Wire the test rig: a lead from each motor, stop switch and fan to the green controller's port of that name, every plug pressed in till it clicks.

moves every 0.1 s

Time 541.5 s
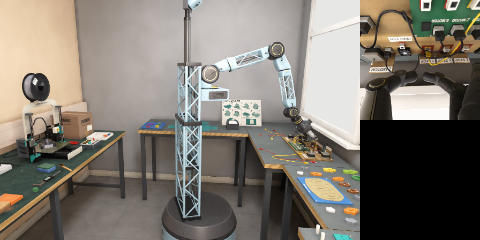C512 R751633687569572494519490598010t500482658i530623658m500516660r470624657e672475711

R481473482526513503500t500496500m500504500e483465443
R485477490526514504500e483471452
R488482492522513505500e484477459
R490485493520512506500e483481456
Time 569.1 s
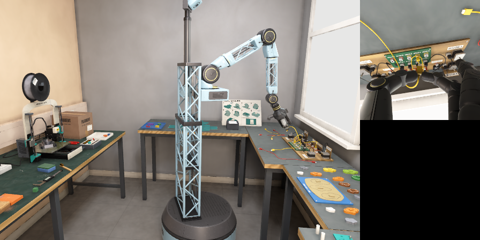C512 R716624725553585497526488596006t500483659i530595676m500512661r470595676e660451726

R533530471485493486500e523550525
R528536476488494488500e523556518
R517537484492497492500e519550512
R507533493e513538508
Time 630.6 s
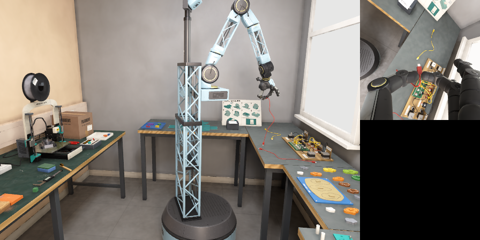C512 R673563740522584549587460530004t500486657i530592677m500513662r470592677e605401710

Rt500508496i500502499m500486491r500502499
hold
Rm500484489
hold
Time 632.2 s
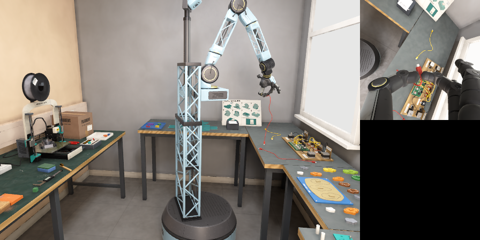C512 R674559740522585548587461529003t500487656i530594676m500513663r470594676e603400710

R533548503499505503500
R530551502499505503500t500507496m500482486
R522551504500506503500t500512492m500480485
R519553509500507503500t500516489m500481488e552539503
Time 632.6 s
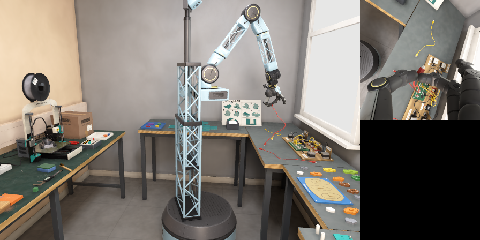C512 R687581742520586546591466523000t500484660i530595676m500503653r470594676e627414710

R516556514501508503500t500516489m500487495r500501499e549541505
R509556521503508502500t500516489i500502499m500486494r500503499e547544506
R503555524505507502500t500517488i500503499m500485493r500504498e545547509
R500555525506507502500t500518487m500483492e543550513
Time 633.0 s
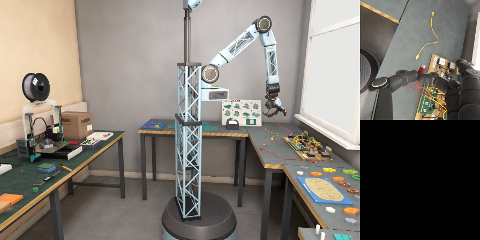C512 R691605750521586547595470512000t500485660i530596676m500503654r470597675e648433713

R497555525507507502500t500519487i500502499m500483491e539552514
R493554522508506501500t500520486m500482490e536554512
R489551518509505501500i500499500m500481489e533556509
R485550514509505500500t500521485m500480489r500499501e530557505
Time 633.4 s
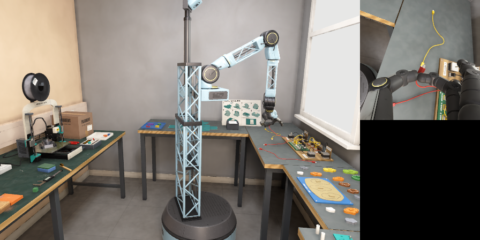C512 R689627760522581555596473500000t500485661i530598675m500503655r470598674e664456718

R483550512508505500500m500479488r500498501e527560501
R483550509508504500500t500522484i500499501m500479487
R486548507507503500500i500498501m500478486r500498501
R492541504505502500500
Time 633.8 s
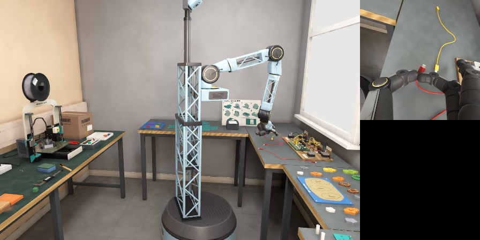C512 R682649765525574562596474492000t500485661i530596676m500503655r470596675e674481718

R496530501i500499500m500479487
R498515500501500500500t500515488i500509496m500488493r500508496
Rt500503494i500517491m500503501r500520489
Rt500495497i500525484m500514505r500519488
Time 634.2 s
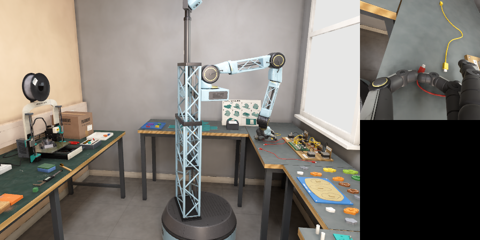C512 R681657765525572564596475491000t500485661i530604672m500504655r470605672e676491717

Rt500494497i500520486m500514505r500516489
Ri500511491m500512504r500513490
Rt500497500i500505495m500505501
Ri500504496
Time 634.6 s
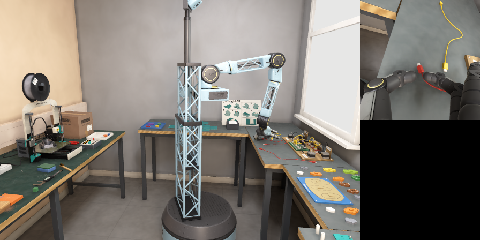C512 R681657765525573564596475491015t500480658i530620661m500518660r470623658e676491718

Ri500503497
hold
R500499500
R500495500i500503497e499496497
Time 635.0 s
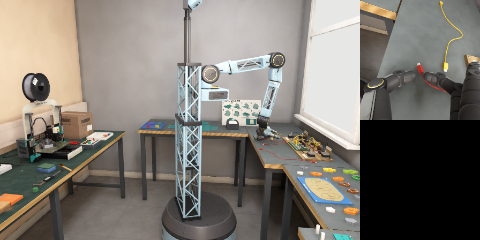C512 R681656765525573564596475491016t500479658i530619662m500518660r470624657e676491718

R500489500i500503497e498489495
R500480499i500503497
R500477500i500503497
R500484500
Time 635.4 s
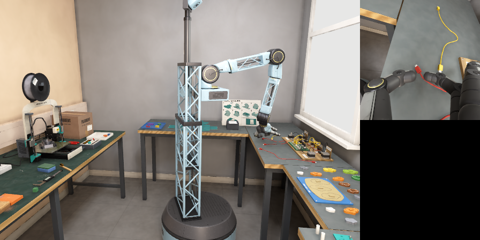C512 R681649765525573564596475491016t500479658i530616664m500518660r470624657e675483716

Ri500505496
hold
Ri500506495
Ri500505496
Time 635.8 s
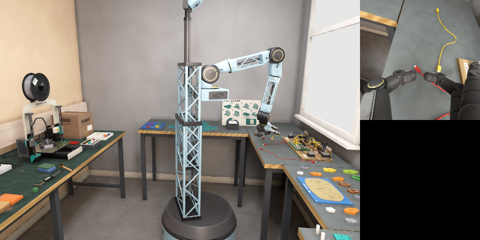C512 R681648765525573564596475491016t500479658i530620661m500518660r470624657e674482716

Ri500504496
hold
hold
hold
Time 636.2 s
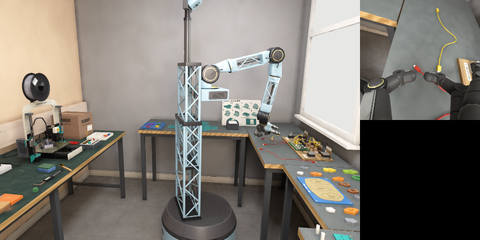C512 R681648765525573564596475491016t500479658i530624658m500518660r470624657e674482716

Ri500501499
hold
hold
hold
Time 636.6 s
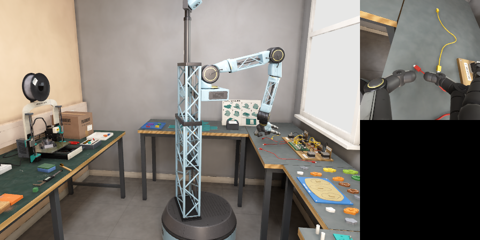C512 R681648765525573564596475491016t500479658i530625657m500518660r470624657e674482716

hold
hold
hold
hold
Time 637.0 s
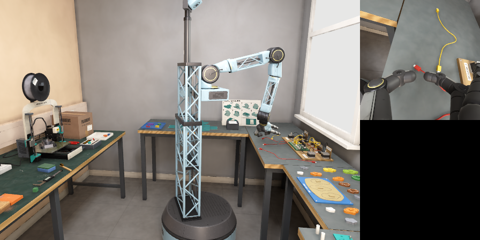C512 R681648765525573564596475491016t500479658i530625657m500518660r470624657e674482716

R500499500499499500500
R502496501496494501500t500501500m500499500
R505492503492488501500
R506490503489482501500
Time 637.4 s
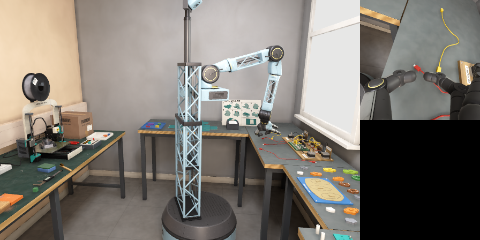C512 R682646765519576562597475501015t500480658i530625657m500518660r470624657e673477719

R506489503488479501500
R507491502489478501500e489477524
R507492502490478501500e489485537
R506494503491477501500e489490541
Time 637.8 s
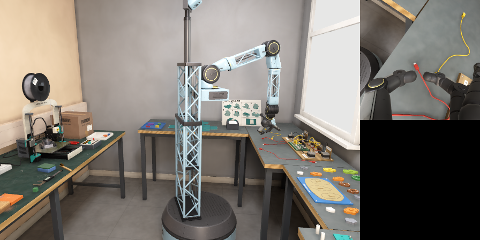C512 R684643766500585552591479535014t500480658i530625657m500517660r470624657e668468730

R506498503493475501500e491498540
R506503502494474501500e494509539
R504510502496479501500e499514525
R501516502498487501500e504518510
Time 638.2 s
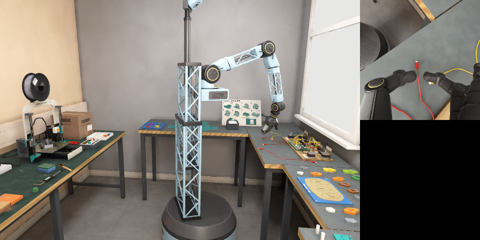C512 R686644767483589542573484566014t500480658i530625657m500517660r470625657e666470744

R499514499499494501500
R501506499
hold
hold
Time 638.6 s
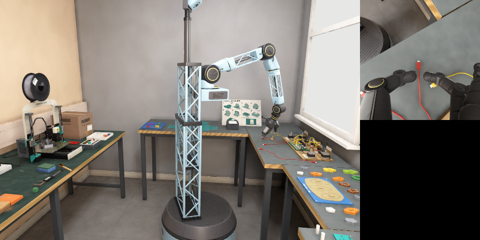C512 R686648767480589540570485570014t500480658i530625657m500517660r470625657e667474745

R497511504500501499500
R494522507499501499500
R494524507
R497519505
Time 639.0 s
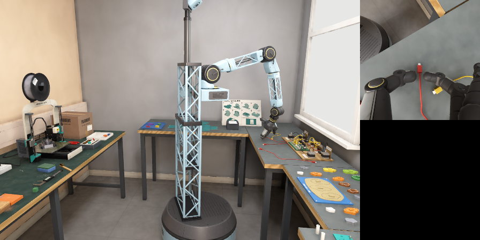C512 R684655769481590539570485569014t500480658i530625657m500517660r470625657e669480745

R499510502500501499500
hold
hold
hold
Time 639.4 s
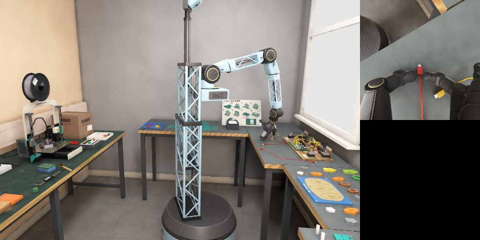C512 R684657769482590539571485569014t500480658i530625657m500517660r470625657e669482745

Rt500501500m500499500
Rt500505500m500495500
hold
Rt500504500m500495500
Rt500499500m500499500
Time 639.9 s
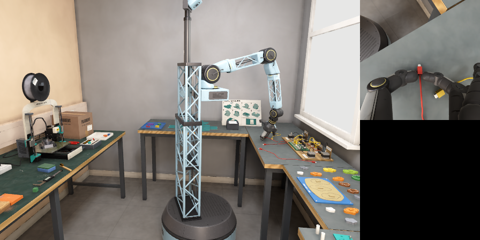C512 R684657769482590539571485569007t500484658i530625657m500514660r470625657e669482745

Rt500504497i500497503m500491495r500498502
Rt500510493i500494505m500482488r500495505
Rt500516490i500493506m500477484r500492507
Rt500513493i500492506m500481489r500492507
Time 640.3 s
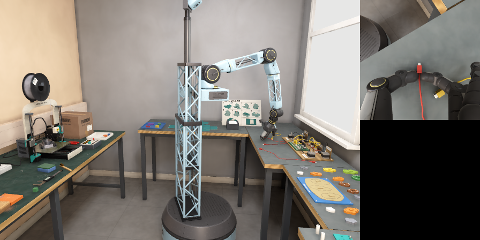C512 R684657769482590539571485569004t500484658i530620661m500511659r470620661e669482745

Rt500510495i500492506m500486493r500492506
Rt500509495i500492506m500487494r500491506
R500497500i500492505m500487493r500492505
R500493500i500492505r500492505
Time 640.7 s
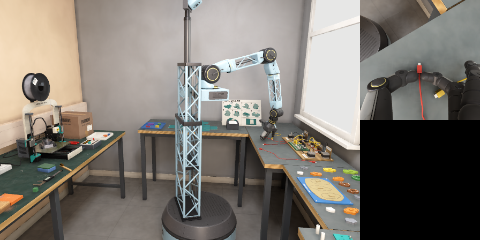C512 R684657769482590539571485569004t500484658i530610668m500511660r470609669e669481744

R499487500i500492505r500492505
R499484500i500492505r500493504e494485505
R501488500i500492504
R500496500
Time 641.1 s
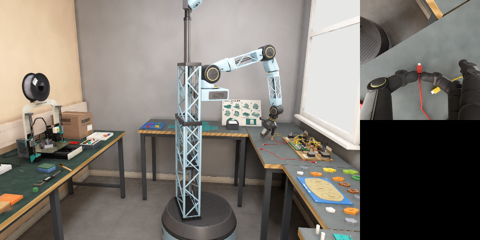C512 R684651769482590539571484569004t500484658i530600674m500511660r470601674e667476746

Ri500496502r500497501
Ri500497501
R500498499i500497501r500497501
R501488496498499499500r500496501
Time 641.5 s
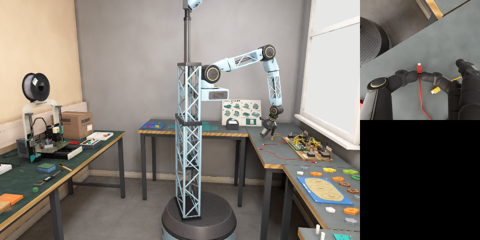C512 R684651769482590539571484569004t500484658i530595676m500511660r470598675e667476746

R503475491495498498500
R505465488489496495500t500510494m500485492
R506461484483494492500t500511494m500484491
R509462480479492490500t500513492m500481488e463459538
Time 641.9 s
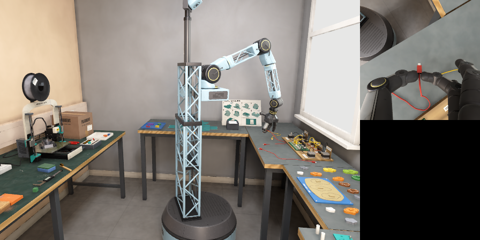C512 R686638764487596525566490575004t500484659i530594676m500511660r470594676e658462754

R513465475477491489500t500515491m500479486e464466535
R518470469478490488500t500517489m500476484e466476535
R520474467479490488500t500518487m500474481e469486537
R521478466480489487500t500520487m500472480e473494536
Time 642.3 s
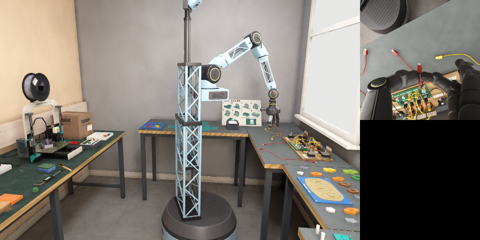C512 R693625750503600494554504584004t500484659i530594676m500511660r470594676e645450767

R523482464482489487500e477500535
R524487462485488487500
R526492461488488486500
R526498459492488486500
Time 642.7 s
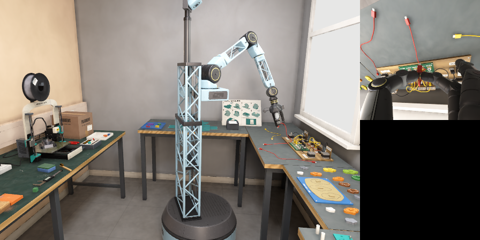C512 R704619735524594476541512590003t500485659i530594676m500512660r470594676e640450773

R527503459495488486500
R526508462498488487500e529507459
R525512467501489488500e530513460
R524517469504489488500e531520460
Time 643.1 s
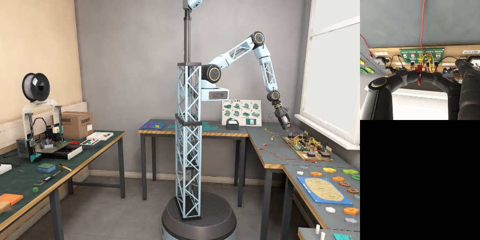C512 R716622719545587479527509596003t500485659i530594676m500512660r470594676e651453758

R525522467505488487500e532529462
R524528468506489488500e534539461
R520534473507490489500e534544459
R514536481506493492500
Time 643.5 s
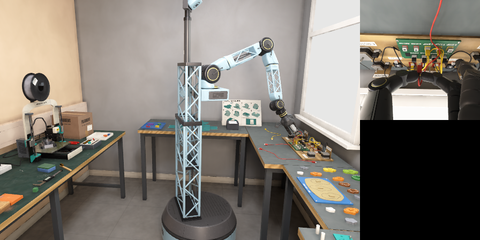C512 R726633707560580494513497599003t500485659i530594676m500512660r470594676e665467742

R506534490503496496500
R501523498
R499511500
Rt500519487m500472481r500500501
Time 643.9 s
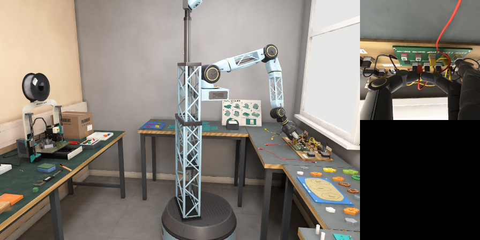C512 R728643705563578499509494599003t500485659i530594676m500512660r470594676e670478738

Rt500516490i500497502m500477486r500497502
Rt500512492i500494503m500482490r500494503
Rt500511493i500497501m500485491r500496501
Ri500500499r500500499
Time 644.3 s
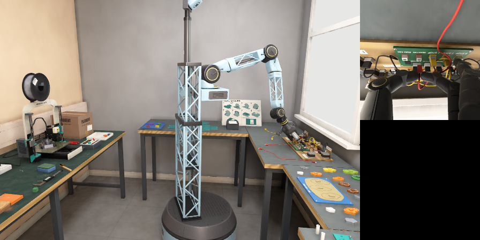C512 R728643705563577499509494599003t500485660i530590678m500511661r470590678e670478738

Ri500503499m500484491r500503499
hold
hold
Ri500501499r500501499
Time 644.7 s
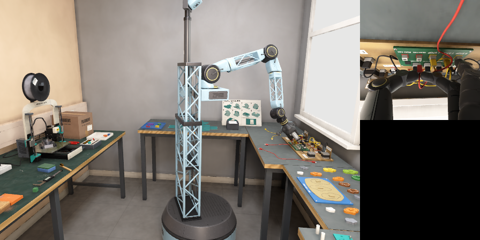C512 R728643705563577499509494599003t500485660i530593677m500511661r470593677e670478738

hold
hold
hold
hold
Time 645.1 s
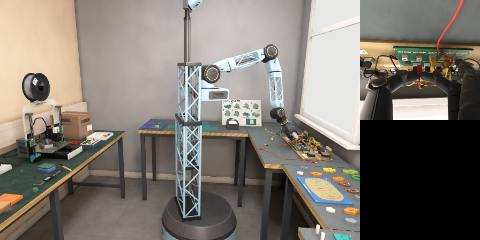C512 R728643705563577499509494599003t500485660i530594676m500511661r470594676e670478738

hold
hold
hold
hold
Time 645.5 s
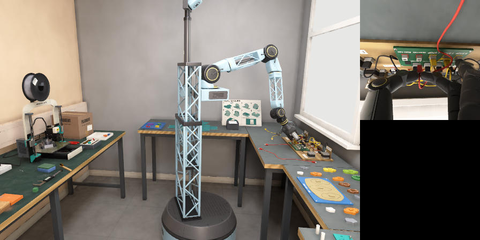C512 R728643705563578499509494599003t500485660i530594676m500511661r470594676e670478738

hold
hold
hold
R500504500500501500500
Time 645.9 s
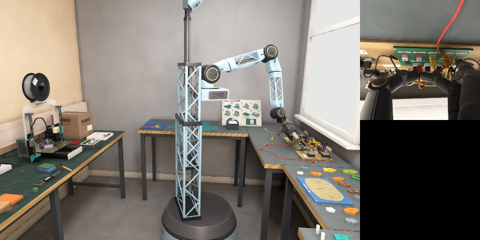C512 R728643705563578499509494599003t500485660i530594676m500511661r470594676e670478738

R500507500
R500505500500501500500
hold
R499500500
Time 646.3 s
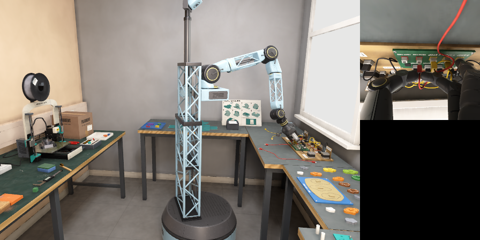C512 R728645705563578498511494599003t500485660i530594676m500511661r470594676e671480739

hold
hold
hold
hold
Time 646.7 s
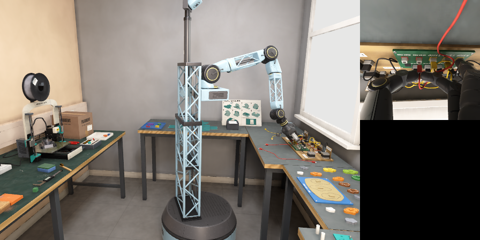C512 R728645705563578498511494599003t500485660i530594676m500511661r470594676e671480739

hold
hold
hold
hold
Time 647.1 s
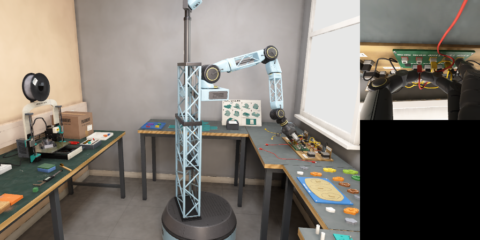C512 R728645705563578498510494599003t500485660i530594676m500511661r470594676e671480739

hold
hold
hold
hold
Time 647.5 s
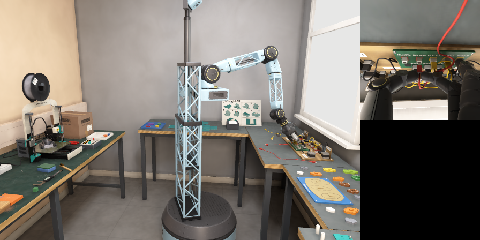C512 R728645705563578498510494599003t500485660i530594676m500511661r470594676e671480739

hold
hold
hold
R500501499
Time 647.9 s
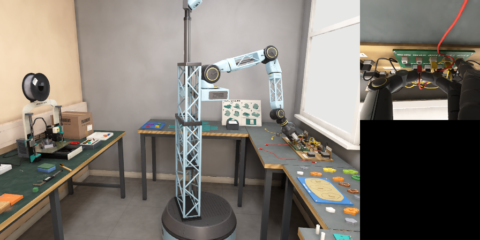C512 R728645705563578498510494599003t500485660i530594676m500511661r470594676e671480739

hold
R500501500
R500502500
R500503500
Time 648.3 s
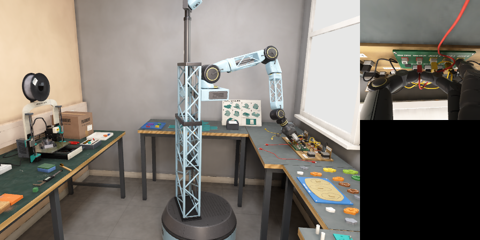C512 R728645705563578498510494599003t500485660i530594676m500511661r470594676e671481739

R500503500
R500502500
Rt500512493m500483490
R499502500500500501500t500514491i500501500m500480487
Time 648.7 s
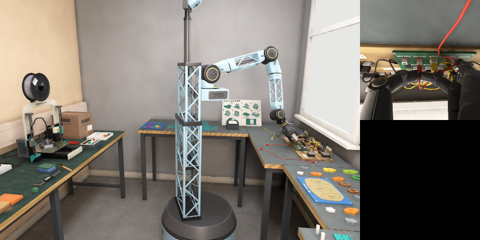C512 R728646705563577498510494599003t500485659i530594676m500512661r470594676e671481739

Rt500515490m500477486
Rt500517488m500475483
R500501500t500520486m500471479
R500500500m500470478
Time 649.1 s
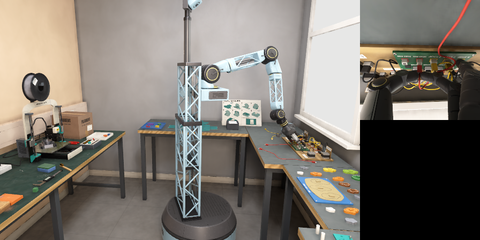C512 R728646705563578498511494599003t500485659i530595676m500512661r470594676e671481738

R500498500
R501498500i500499500m500472480
R502499499t500516489i500496502m500477485r500497502
R501502499t500513492i500494502m500481489r500494503
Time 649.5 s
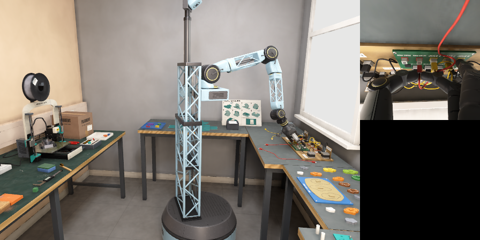C512 R728645705563578498510494599003t500485660i530594677m500511661r470594676e671481738

R500504500t500511493i500497501m500484491r500497502
Ri500501500r500501500
Rt500513492i500503499m500481489r500503499
Rt500515490i500503499m500479486
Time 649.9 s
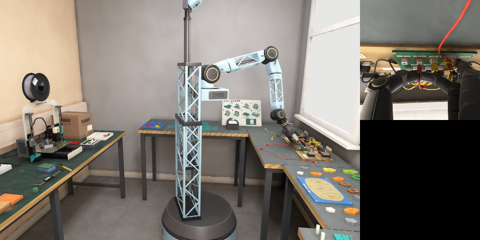C512 R728646705563578498511494599003t500485660i530592677m500511661r470592678e671481738

Rt500517489m500476484r500502499
Rt500519487m500472481
Rt500521485m500470478
R499501501
R499503501
